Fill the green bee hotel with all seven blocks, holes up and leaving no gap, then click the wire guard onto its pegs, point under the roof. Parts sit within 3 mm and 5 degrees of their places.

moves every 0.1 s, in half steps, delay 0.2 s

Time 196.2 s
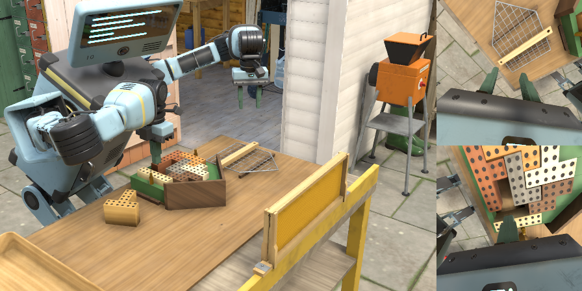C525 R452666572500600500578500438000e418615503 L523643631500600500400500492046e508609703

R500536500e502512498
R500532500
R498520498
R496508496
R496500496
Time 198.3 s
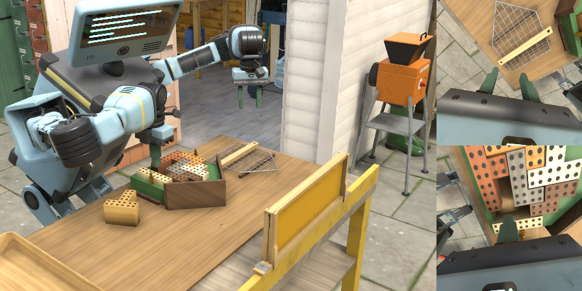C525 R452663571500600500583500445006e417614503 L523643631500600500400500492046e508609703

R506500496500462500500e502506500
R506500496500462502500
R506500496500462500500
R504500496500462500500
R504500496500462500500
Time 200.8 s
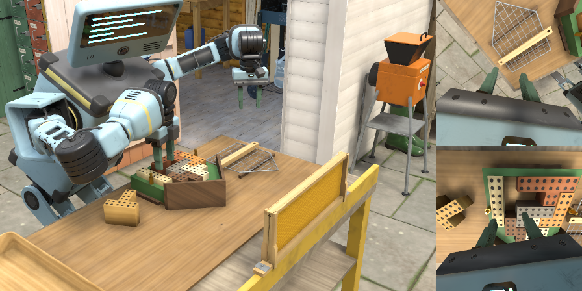C525 R459663566500600500539500592053e420624502 L523643631500600500400500492046e508609703

R504500496500462500500e492478499
R504500496500462500500
R506500496498462500500
R506500496500462500500
R504500496500462500500
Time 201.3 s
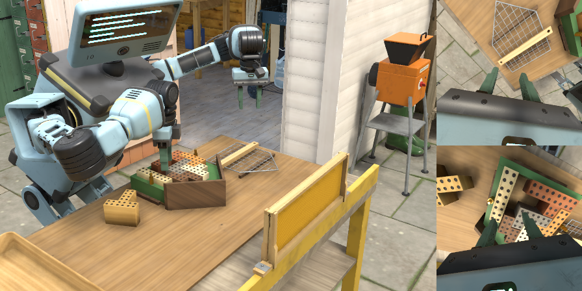C525 R460663565500600500504500600053e419622502 L523643631500600500400500492046e508609703

R504500494500462500500e500502500
R506500496500460500500
R506500496500462500500
R504500496500462500500
R504500496500462500500
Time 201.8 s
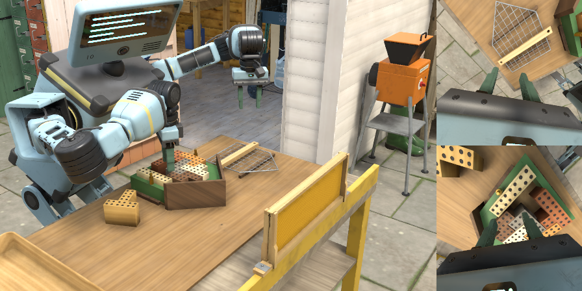C525 R462663564500600500464500593053e420624502 L523643631500600500400500492046e508609703

R506500496498462500500
R506500496498462500500
R504500496500464500500e500502500
R504502496500466500500
R504508496500474500500
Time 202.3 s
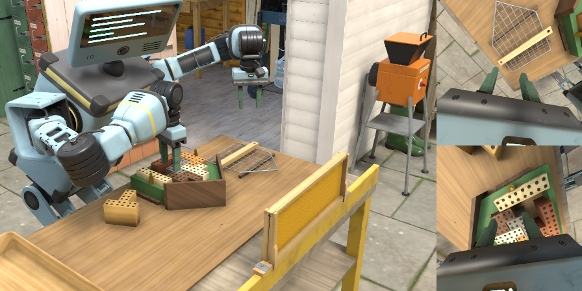C525 R463663563500600500436500577053e420626502 L523643631500600500400500492046e508609703

R502514498500484500500
hold
R500502500500498500500
hold
hold
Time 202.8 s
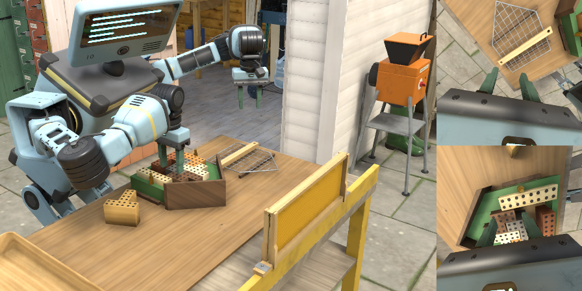C525 R464665562500600500422500563053e420628502 L523643631500600500400500492046e508609703

hold
R495484492500506500500 L491500489500496500500
R485464483500512500500 L476500478500490500507
R473446466500522500500 L455500458500482500500
R462442453500532500500e450468478 L437498441500476500500
R458458446500536500500e438476471 L426500428500472500500e499474440
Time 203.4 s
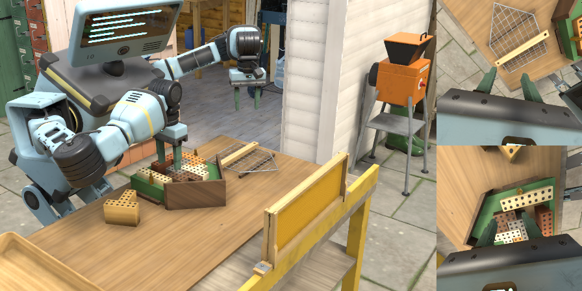C525 R461658559500600500428500569053e416625500 L518643626500600500401500484053e508608699

R456482444500536500500e434492471 L422500426500470500500e495470433
R456496444500538500500e430502472 L424500426500470500500e494474427
R454500446500538500500e428506474 L424500426500470500500e490476425
R456500446500538500500e428506478 L422500426500468502500e484474422
R456500444500538500500e427506482 L422502426500468502500e480476422
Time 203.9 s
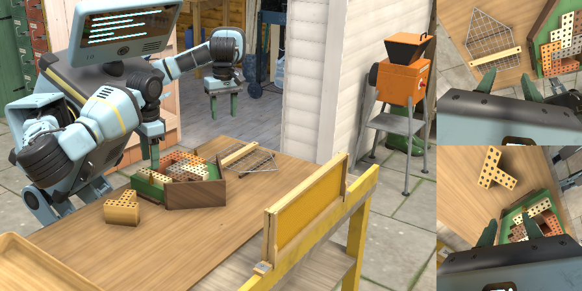C525 R449652544500600500456500590053e398622492 L498643606501600500409501458053e507601681

R456500444500538502500 L424514428498470500500e478482422
R456500444500538502500 L425530430498472500500e478490426
R456500444500538500500 L431546434500472500500
R456500444500538500500 L437556437500474500500
R456500444500538500500 L439564441500476500500
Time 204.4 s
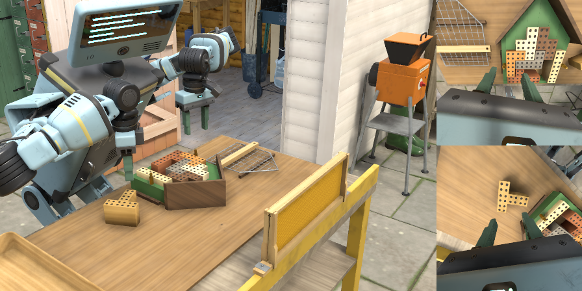C525 R439652530500600500487500599053e382624489 L479647588500600500423500436053e502597664

R456500446500536500500 L442564445498478502500
R458500448500536500500 L455550458498482502500e478512448
R460500451500534500500 L470534472500488500500
R471500462498526500500 L485516487
R482500476498516502500 L496506496498498500500
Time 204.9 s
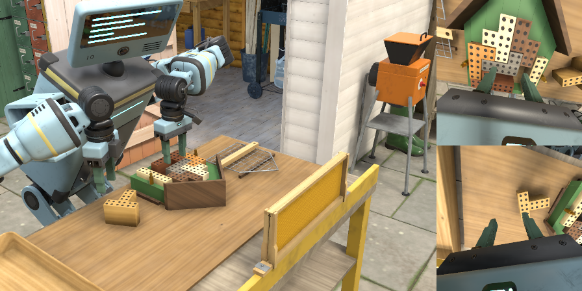C525 R426652514500600501525499597053e359628489 L464663574500600501438501422053e495601643

R493500489500508502500 L502500500
hold
hold
hold
L491488507
L483474515
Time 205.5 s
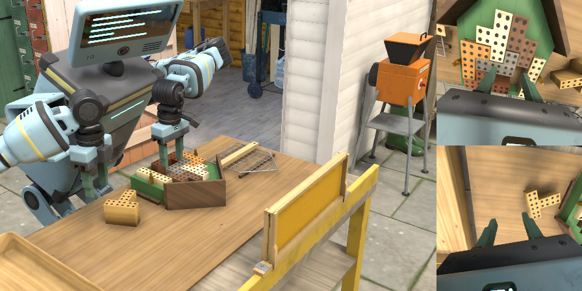C525 R423652511500600500533500595053e356629490 L464664573500600500439500421053e495601643

L470454524
L462442529
L466448527
L478464518
L491484507
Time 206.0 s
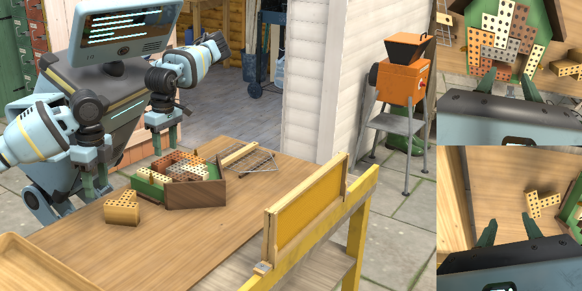C525 R423652511500600500532500595053e356629490 L458655578500600500438500421053e494596646

L498496502
hold
hold
hold
R505500512500498500500 L511500507500504500500e503496510
R514502529500496500540 L527500518500510500493
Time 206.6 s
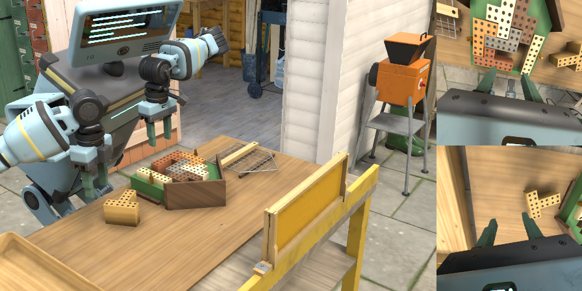C525 R423652511500600500532500595053e356629490 L455650580500600500438500421053e493594647

R526510554500492500540 L549500536500516500500
R534522573500490500540e553490492 L568500550500522500500
R538540579500488500540e557492492 L580500557500526500500
R534552575500490500526 L583500561502528500500
R525548558500492500500 L583500563502530500500
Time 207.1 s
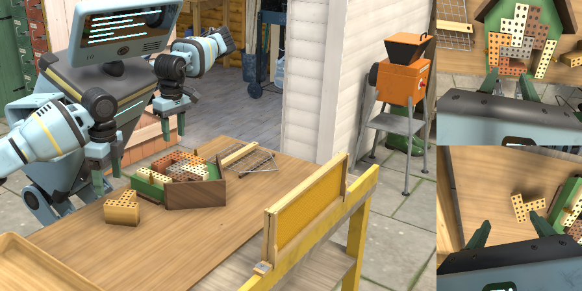C525 R430657526500600500525500597098e368627488 L469650590500600500426500432046e501597660

R517534539502494500500 L585500563500530500500e526522578
R507518519 L585500561500528500500
R502506506 L585500561500528500500
R500500500500500498500 L585500561500530498500
L585498561500530498500
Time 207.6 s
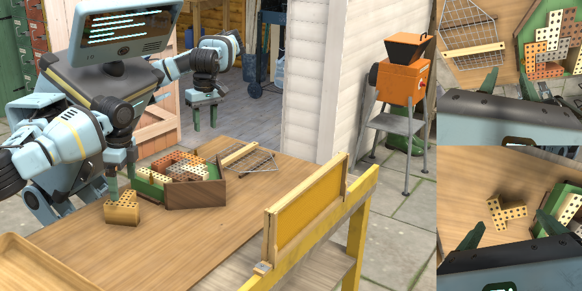C525 R434665535500600500521500598110e376628488 L490650606499600500412499452046e507602678

L585500561502530500500e503520564
R500500498 L583500563502530500500e499518560
L582500559500528498500e498518554
L574500552500524498500e496516544
L555504539500518498500
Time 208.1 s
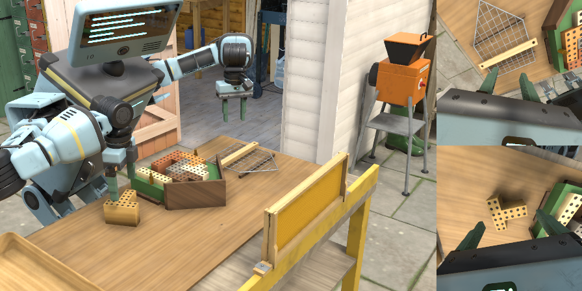C525 R434665535500600500521500598110e376628488 L513650623500600500402500479046e509609696

L532508525502512500500
L515504511
L506502502500502500500
L500500500
hold
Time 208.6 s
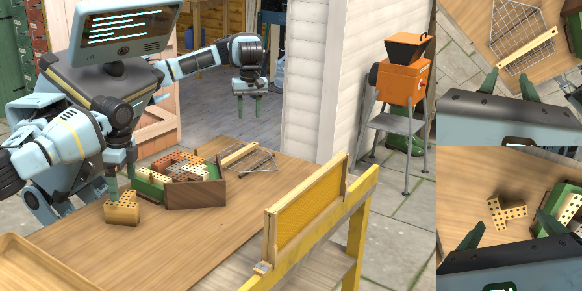C525 R434665535500600500521500598110e376628488 L523651630500600500400500491046e509613703

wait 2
R502508500
R502516498
R502530498
R502538500500500502491
R502532500
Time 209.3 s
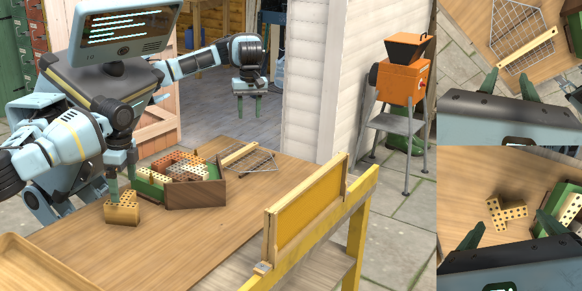C525 R435666535500600500521500598110e376629488 L523651630500600500400500491046e509613704

R502520500
R500510500
hold
hold
R500500500500500498476
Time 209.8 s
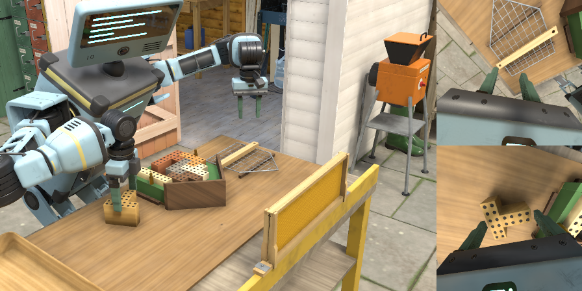C525 R435673535499600500521500598101e375632488 L523651630500600500400500491046e509613703

hold
hold
hold
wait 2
R500486500
R500466500
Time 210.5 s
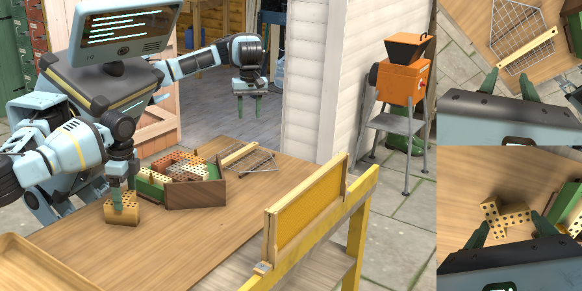C525 R435673535500600500521500598088e375632488 L523651630500600500400500491046e509613703

R502438502
R503418508500502502500e524464504
R512414525500508502500e544456505
R523424544500514500500e565452513
R535450567500520500500e585456519
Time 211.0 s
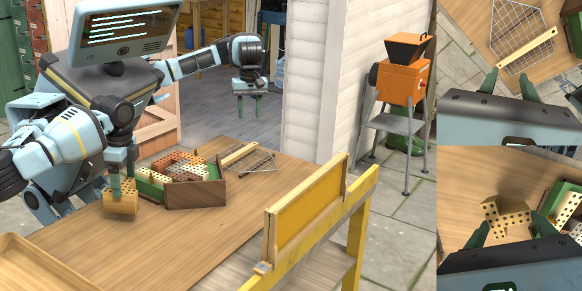C525 R435661536500600500521500598088e378627488 L523651630500600500400500491046e509613703

R544474582500526500500e598460528
R547492590500528500500e602468534
R547500590500528498500e595468542
R547500590500528498500e591468547
R545500586500526500500e582468551
